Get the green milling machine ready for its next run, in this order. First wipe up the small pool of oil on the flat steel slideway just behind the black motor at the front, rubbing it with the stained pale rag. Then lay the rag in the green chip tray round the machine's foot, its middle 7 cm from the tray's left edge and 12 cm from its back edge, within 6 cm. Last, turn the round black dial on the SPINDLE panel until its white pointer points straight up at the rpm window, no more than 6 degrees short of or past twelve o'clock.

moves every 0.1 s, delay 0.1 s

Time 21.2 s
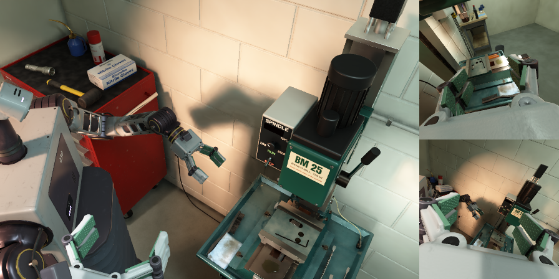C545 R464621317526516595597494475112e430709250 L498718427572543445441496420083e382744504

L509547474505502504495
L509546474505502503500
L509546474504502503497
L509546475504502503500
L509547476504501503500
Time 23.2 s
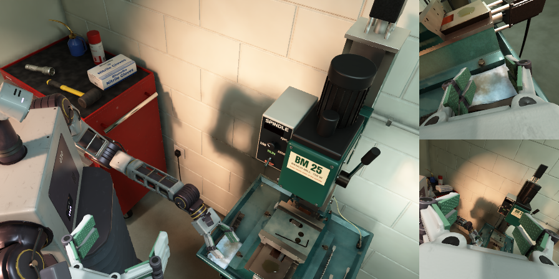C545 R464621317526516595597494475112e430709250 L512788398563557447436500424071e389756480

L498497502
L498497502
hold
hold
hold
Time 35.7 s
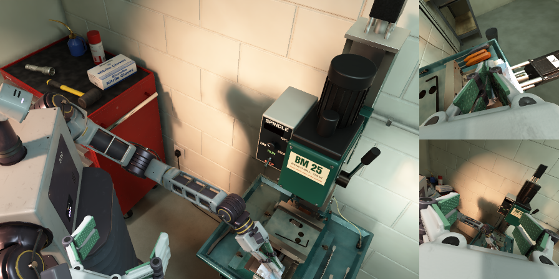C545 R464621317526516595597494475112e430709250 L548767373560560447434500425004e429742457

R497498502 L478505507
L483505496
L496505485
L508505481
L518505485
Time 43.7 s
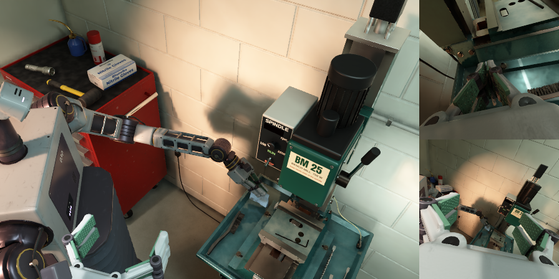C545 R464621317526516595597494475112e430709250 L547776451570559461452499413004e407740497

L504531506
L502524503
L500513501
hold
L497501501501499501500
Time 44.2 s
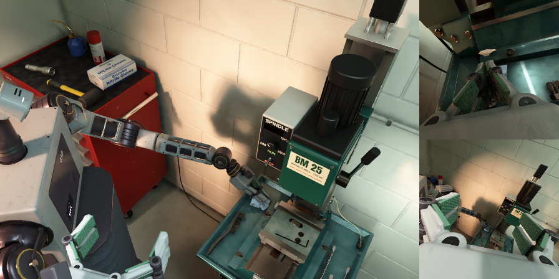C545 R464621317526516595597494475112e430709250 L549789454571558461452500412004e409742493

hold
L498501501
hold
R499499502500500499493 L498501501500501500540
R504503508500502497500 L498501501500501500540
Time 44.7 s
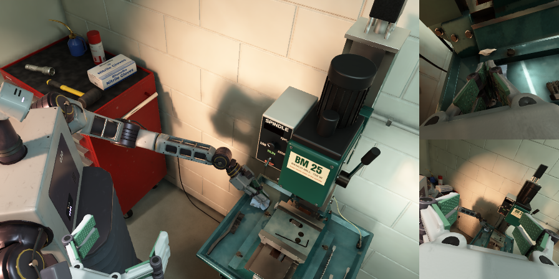C545 R464621317526516595597494475112e430709250 L549789454571559462453500412004e409742493

R512509517500504495484 L498500501500500501540
R520514525499506493500 L498498500500500501536
R525518531499507491485 L499496500
R528520534499507491500 L499493500
R529522536500507491487 L499491501500500500505
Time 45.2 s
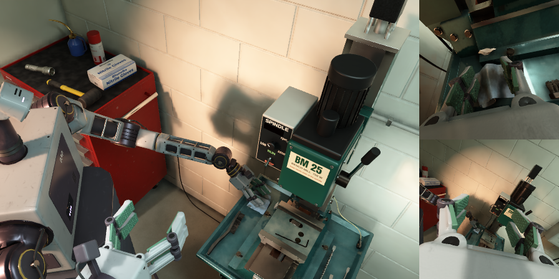C545 R474628328536513593593482467083e430715253 L549789454571559461452500412055e409742493

R529522536500507491500 L497485502
R529522536500506492491 L496478502500500500509
R529522536499506493500 L493468503
R529522536499505494493 L492460504501500501510e497494511
R530522536500505494500 L490454506501500502500e498492512
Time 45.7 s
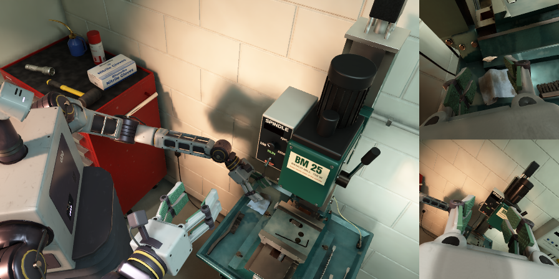C545 R490640348547508588585470457064e428721256 L547777455571560462452500412071e407740497

R530522536500504495494 L488453506501500503507
R529523536500504495500 L489457506502500503500
R530523536500504495495 L491464506502500503500
R530523536500504496500 L493474504
R530522536500504496496e524510524 L495482502500501501500
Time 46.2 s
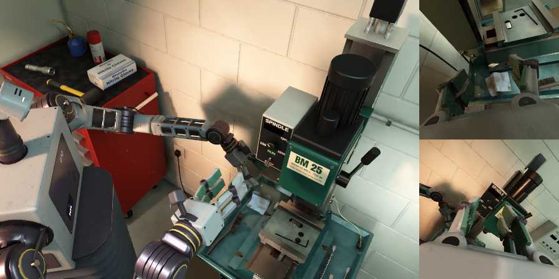C545 R507653367553503585579462452049e433720258 L542756458568564464453500412083e406735504

R530519537500503496500e527514531
R530516538500502497500e528513535 L498496501500500500503
R526510535499502498500
R521506531
R515502522
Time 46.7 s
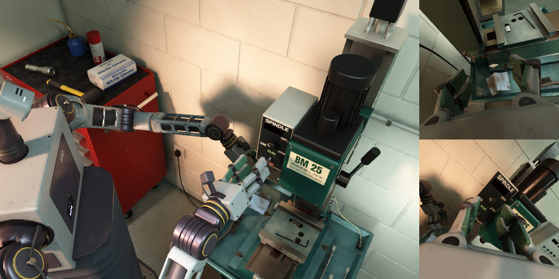C545 R522661386557500582574458449045e446725273 L541753458567565464453500412086e406733506

R510500513
R504499505
R500499501
hold
hold
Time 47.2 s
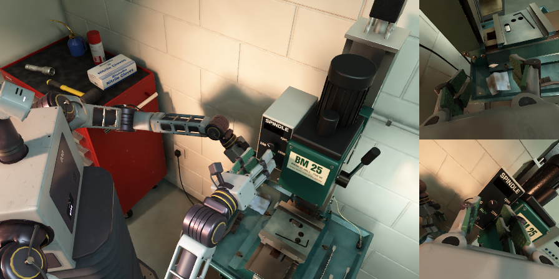C545 R526662392557500582574458448045e451726280 L541753458567564464453500412086e406733506

R499498500
hold
L499498499
L499498498
hold
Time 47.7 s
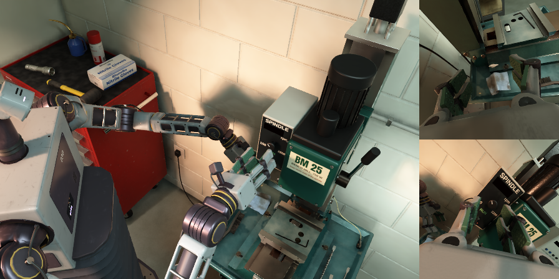C545 R526662392557500582574458448045e451726280 L541753458567564464453500412086e406733506

hold
hold
R503496505500500499497
R507494511
R509494514501501500496
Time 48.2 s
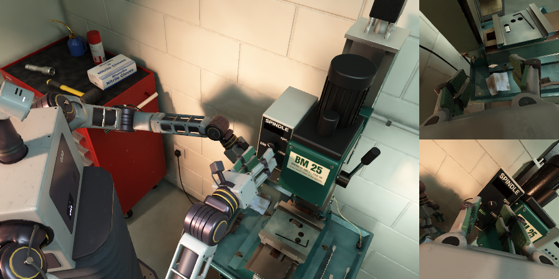C545 R527661393557500582574457448042e452726281 L541753458567564464453500412086e406733506

R509495515501501500496
R508496513
R505497509
R502499504
hold
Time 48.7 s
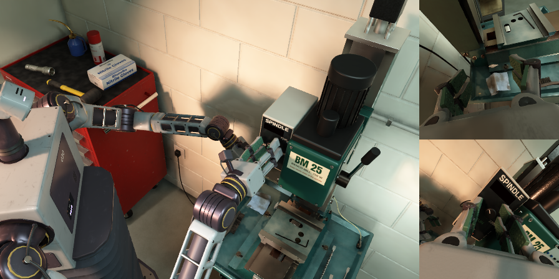C545 R532660400558499582574458447038e457725288 L541753458567564464453500412086e406733506

R499498499
R498498499500500500462
hold
hold
hold
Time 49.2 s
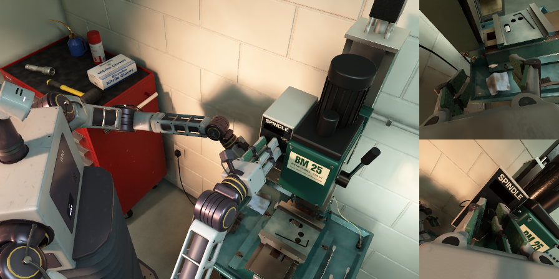C545 R532660400558499581574458447024e457725289 L541753458567565464453500412086e406733506

hold
hold
R498499501505500508500
R498499501511500516500
R497499501516500523500
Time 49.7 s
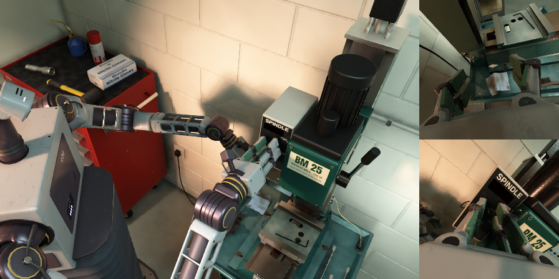C545 R533660399558500581576466445023e457726289 L541753458567565464453500412086e406733506

R497499501520500527500
R497499501522500529500
R497499502522500529500
R497499502519499525500
R497499502515499520500
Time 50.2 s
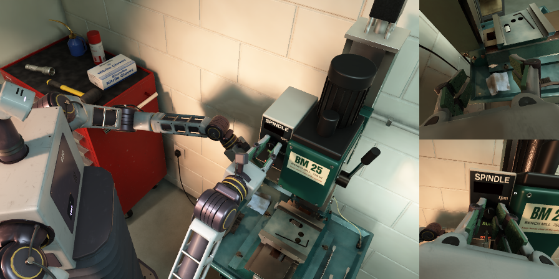C545 R533660399558500581579525444023e455734301 L541753458567565464453500412086e406733506

R497499502508499512500
hold
hold
R496499501501500500518 L499499500
R496499500
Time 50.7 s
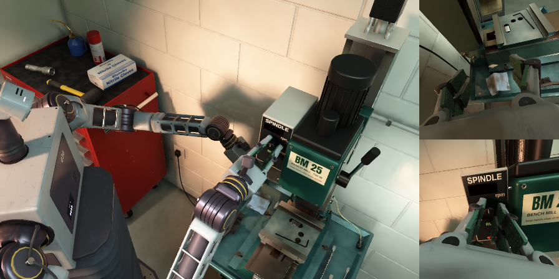C545 R533660399558500581574541447023e454737306 L541753458567565464453500412086e406733506

R495499499500499500500
R495498496500499500511
R492499489 L499498499
R487499482500500500526
R481500473
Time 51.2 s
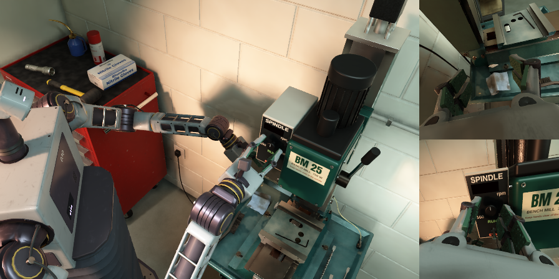C545 R530660397558499582574542448045e453738304 L541753458567564464453500412086e406733506

R476501466500500500521
R475502465
R478503470
R484503478
R489502487
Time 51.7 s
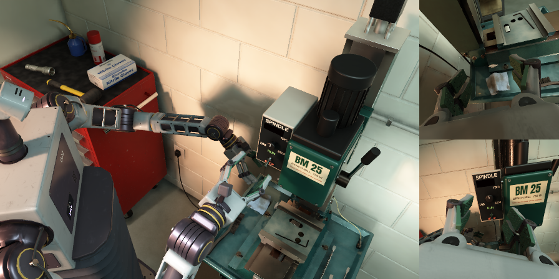C545 R519662381558499582574542448072e443741292 L541753458567564464453500412086e406733506

R495501494
R498499498
hold
hold
hold
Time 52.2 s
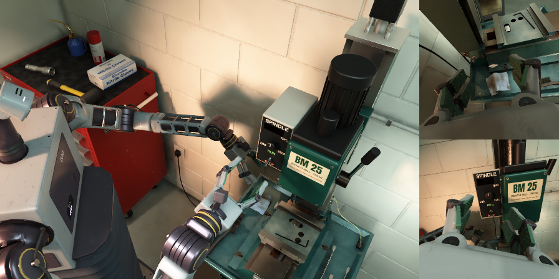C545 R517662378558500582574542448072e440742289 L541753458567565464453500412086e406733506

hold
R497497499
hold
hold
hold
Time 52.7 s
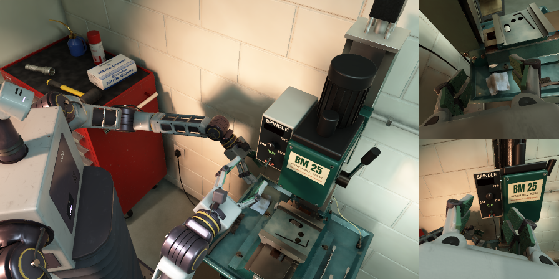C545 R517662378558500582574542448072e440742289 L541753458567564464453500412086e406733506

hold
hold
hold
hold
hold
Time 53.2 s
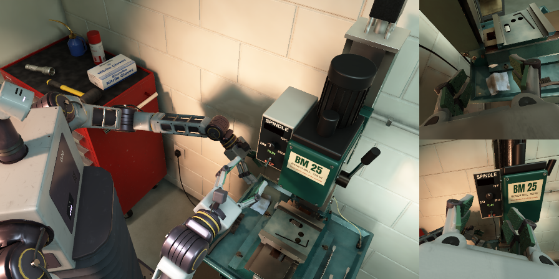C545 R517662378558500582574542448072e440742289 L541753458567565464453500412086e406733506

hold
hold
hold
hold
hold
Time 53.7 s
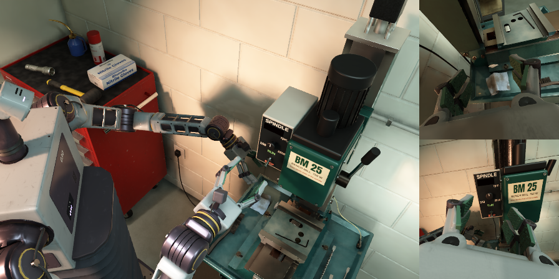C545 R517662378558500582574542448072e440742289 L541753458567565464453500412086e406733506

hold
hold
hold
hold
hold
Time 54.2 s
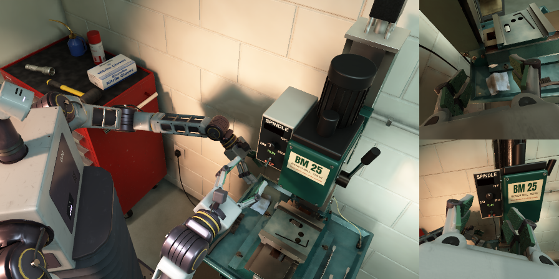C545 R517662378558500582574542448072e440742289 L541753458567564464453500412086e406733506

done
